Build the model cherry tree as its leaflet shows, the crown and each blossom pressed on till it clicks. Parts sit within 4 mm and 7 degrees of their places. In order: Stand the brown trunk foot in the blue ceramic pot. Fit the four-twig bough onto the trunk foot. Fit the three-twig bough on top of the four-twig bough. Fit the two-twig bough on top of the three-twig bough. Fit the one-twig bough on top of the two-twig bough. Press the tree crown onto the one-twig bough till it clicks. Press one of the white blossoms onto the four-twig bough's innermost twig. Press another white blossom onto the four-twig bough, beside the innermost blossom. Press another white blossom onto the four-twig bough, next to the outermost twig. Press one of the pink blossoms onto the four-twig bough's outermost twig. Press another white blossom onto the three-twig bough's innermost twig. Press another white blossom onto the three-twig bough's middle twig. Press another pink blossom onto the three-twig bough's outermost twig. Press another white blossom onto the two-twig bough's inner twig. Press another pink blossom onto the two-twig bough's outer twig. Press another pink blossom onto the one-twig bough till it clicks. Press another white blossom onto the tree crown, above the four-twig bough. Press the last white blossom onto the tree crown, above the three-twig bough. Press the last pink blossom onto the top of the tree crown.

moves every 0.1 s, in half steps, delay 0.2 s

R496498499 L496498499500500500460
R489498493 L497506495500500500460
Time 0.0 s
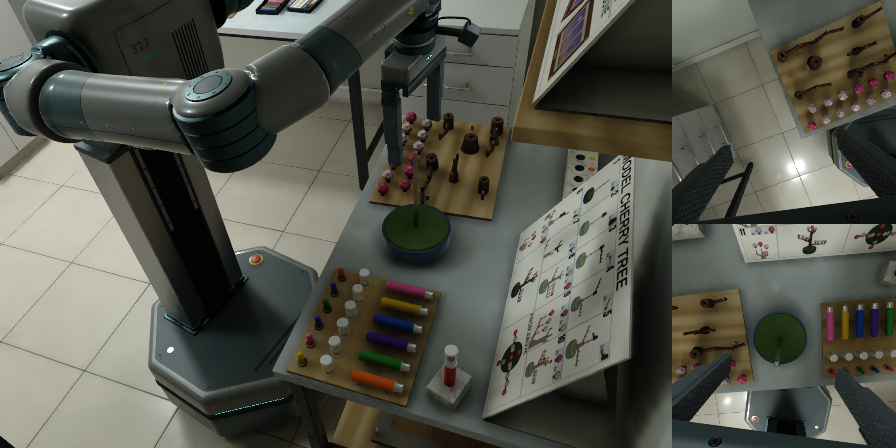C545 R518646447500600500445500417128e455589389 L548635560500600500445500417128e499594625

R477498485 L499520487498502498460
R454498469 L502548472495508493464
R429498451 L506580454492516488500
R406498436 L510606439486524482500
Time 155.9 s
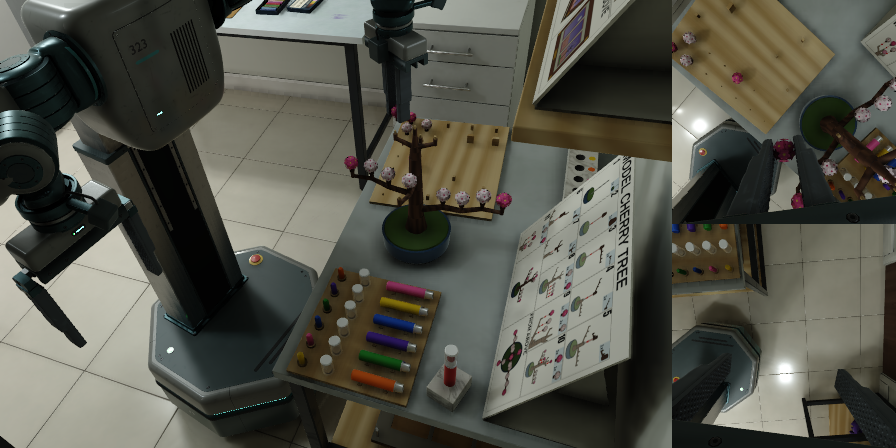C545 R407646367500600500445500417128e328599342 L512650475501600500551499414025e532572557

L475458375500488500500
L489506368500488502500
L499544367498488500500
L509566379
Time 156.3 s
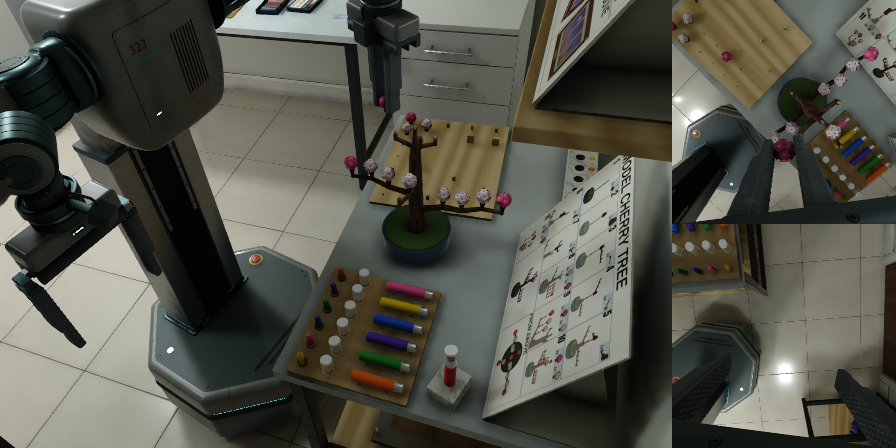C545 R407646367500600500445500417128e328599342 L506634455500600501557501418025e529561537

L514572403496494499500e491542402
L513560433496496499500
L511544461
L506526483
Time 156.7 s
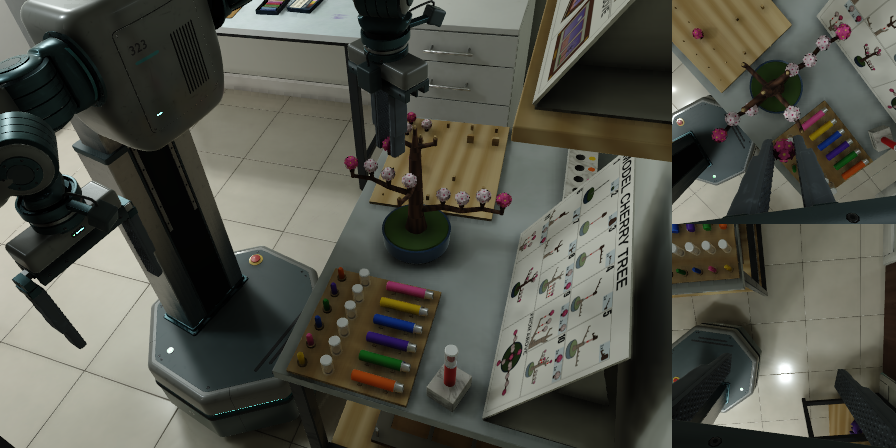C545 R407646367500600500445500417128e329599342 L507643434499600501562501421025e527566516

hold
hold
L502500502
hold
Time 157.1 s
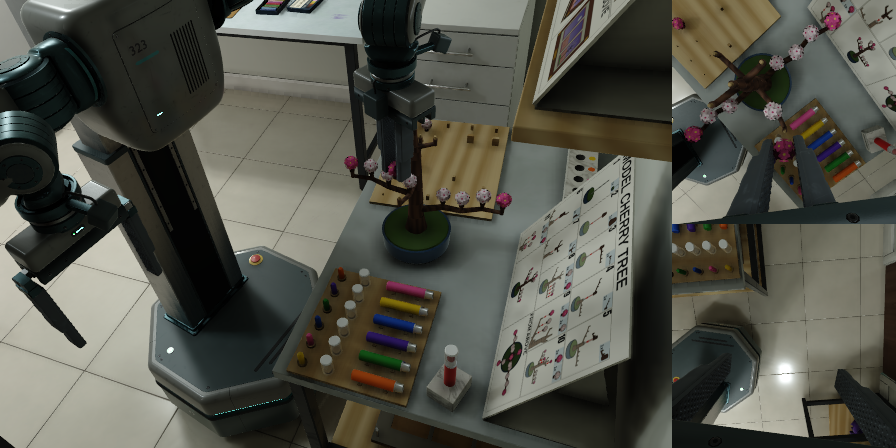C545 R407646367500600500445500417128e328599342 L508649429500600500563500422025e527569512

hold
hold
hold
L499498506
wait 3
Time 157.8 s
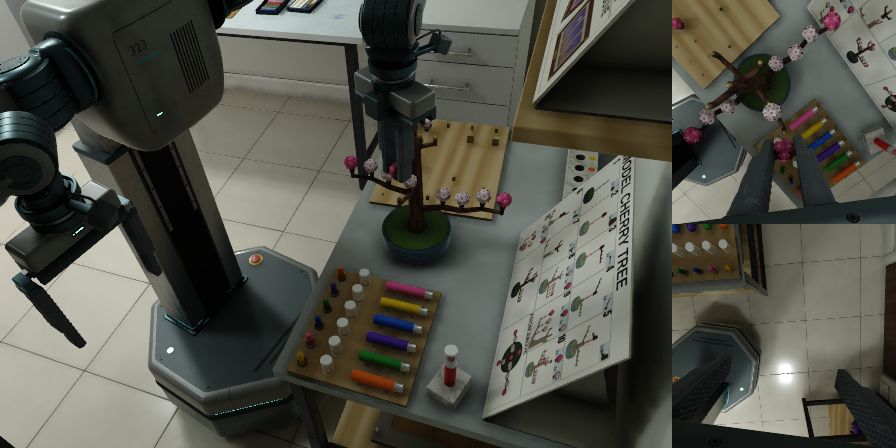C545 R407646367500600500445500417128e328599342 L508649429500600500563500422025e527569512

L502510502
L502520502498500500500
L503532503496500499500
L502534502
L502534502496500499500
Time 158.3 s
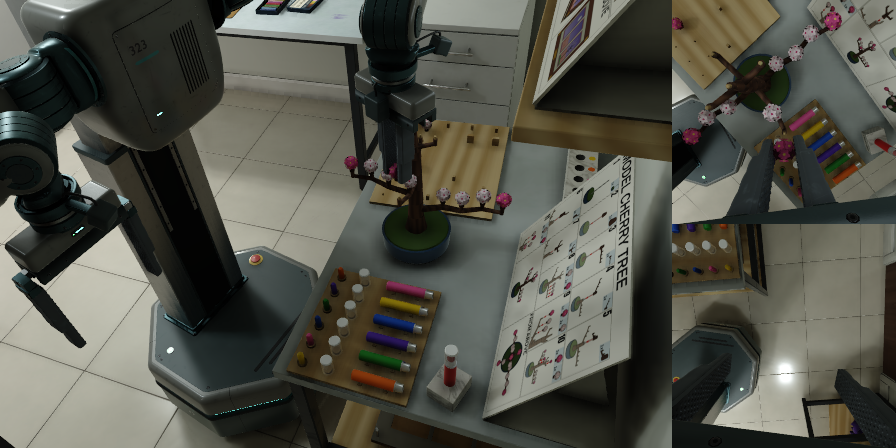C545 R407646367500600500445500417128e328599342 L509650429500600500563500422025e527570512

L500532502
L500526502
L500520502
L499514504
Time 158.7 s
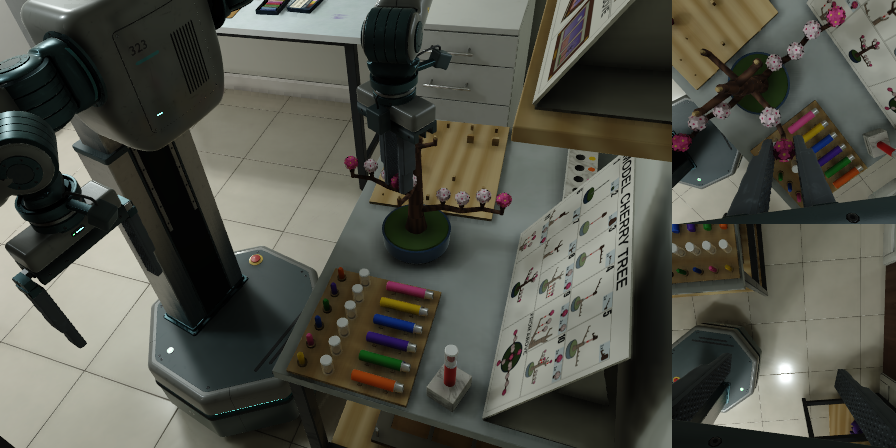C545 R407646367500600500445500417128e328599342 L509657429500600498563498422025e529574512

L499512504
hold
hold
hold
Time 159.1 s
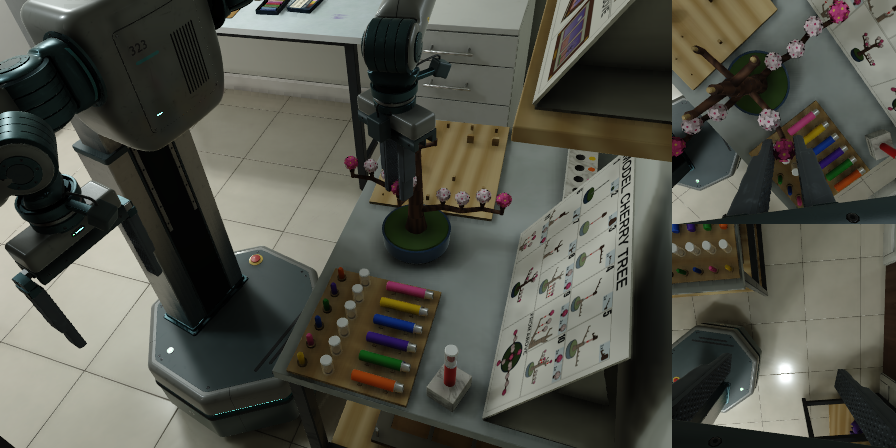C545 R407646367500600500445500417128e328599342 L509660429500600498563498422025e529575512

hold
L500506502500500498500
L500512502502500498500
L498516500503500497500
L498516500505500497500
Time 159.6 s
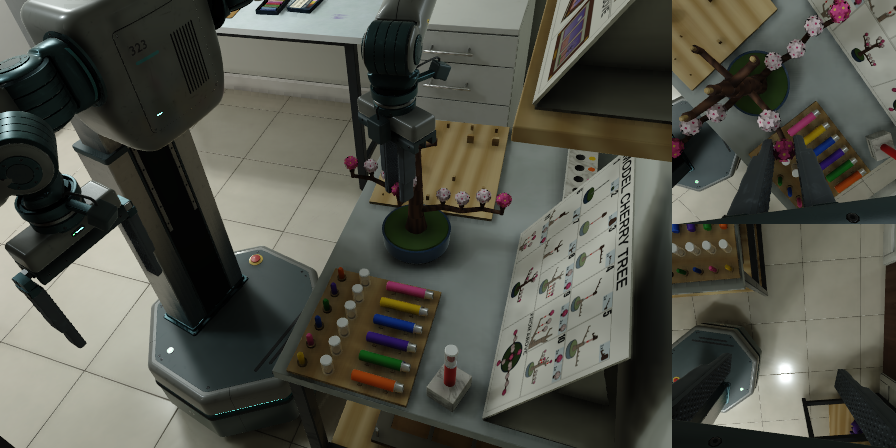C545 R407646367500600500445500417128e328599342 L509661429501600498562498422025e529576511

L498518502505500497500
L498520502504500499500
hold
L500516502
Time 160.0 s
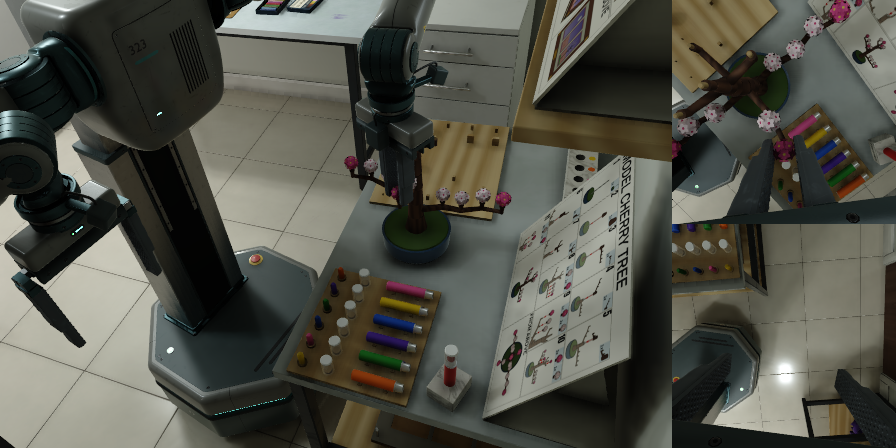C545 R407646367500600500445500417128e329599342 L509662429503600501563499422025e528576509

L499506504497500503500
L501496506493500505500e506498518
L501486506
L499480504493500503500
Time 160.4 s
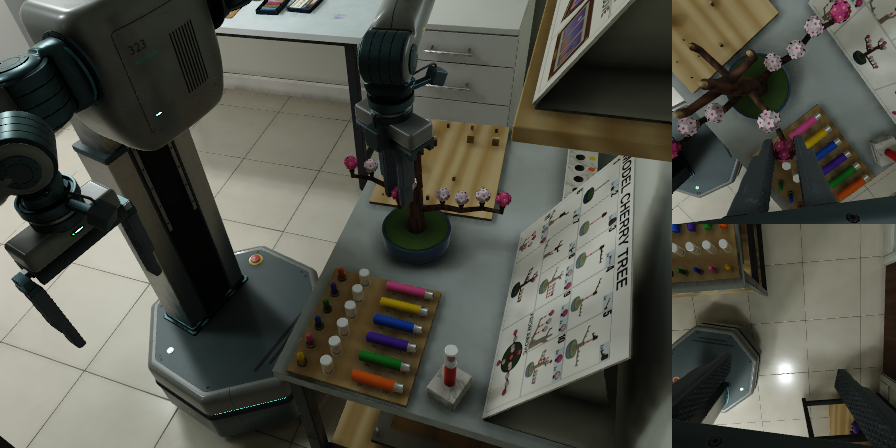C545 R407646367500600500445500417128e329599342 L509662429503600500563498422025e528576509

L499482504
L497486503498500502500
hold
L498490502
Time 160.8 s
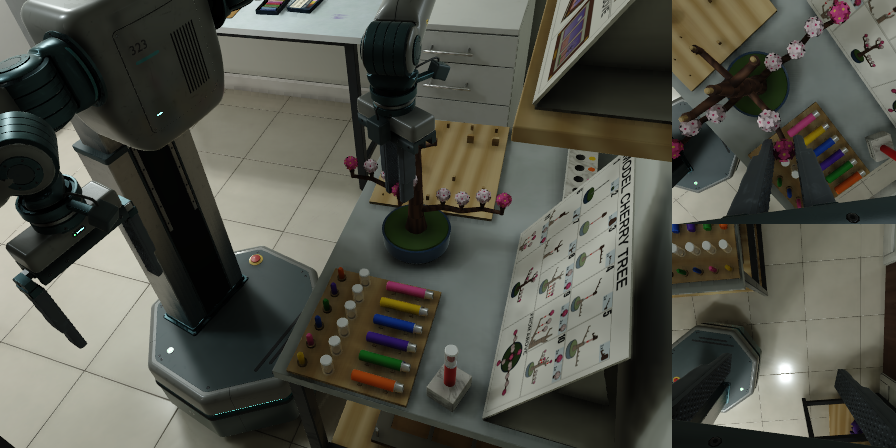C545 R407646367500600500445500417128e328599342 L509661429501600497563497422025e529575512

hold
hold
L498492502500500500514
hold
L500492502
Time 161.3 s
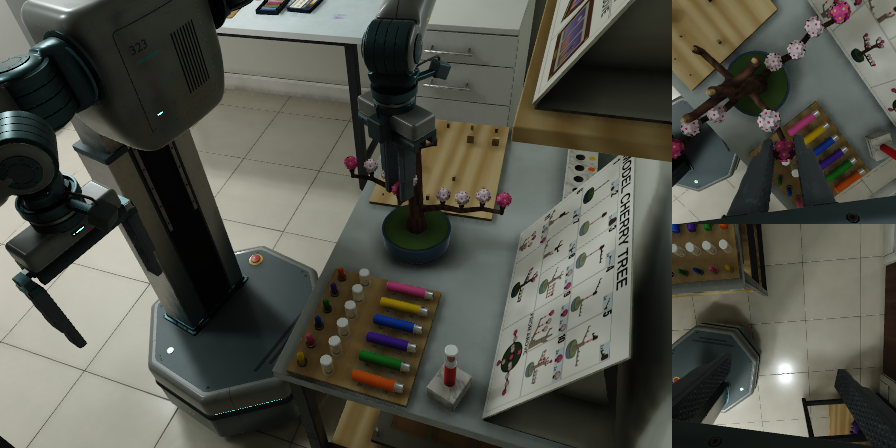C545 R407646367500600500445500417128e328599342 L509660429501600497563497422025e529575512

hold
L502492502
L499480504
L498460508
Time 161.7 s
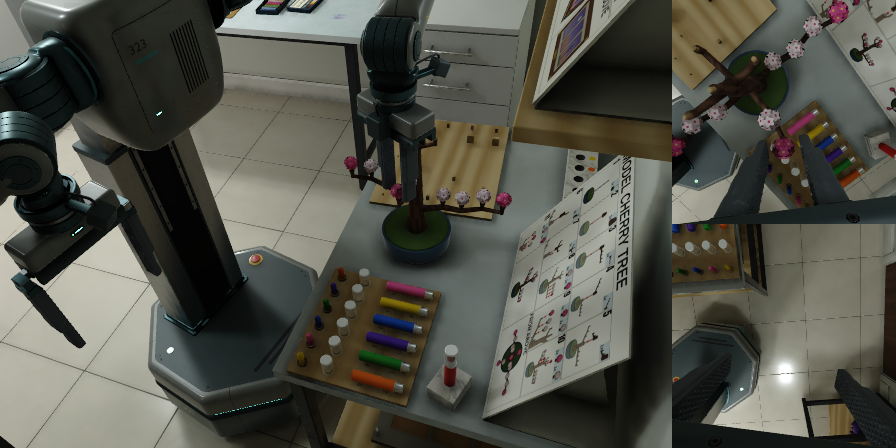C545 R407646367500600500445500417128e328599342 L509659429501600497563497422039e529575512

L494438517
L488418536
L482400564500498500500
L479400594e496438583
